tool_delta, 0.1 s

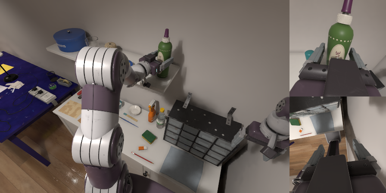R 385 503 223, 0 100 0, 87 0 -49, 94. L 90 353 615, 69 0 72, 72 0 -69, 81. Camera 993, 0 71 70, 100 0 0

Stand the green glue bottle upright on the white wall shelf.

R499501500500500500500 L500500499
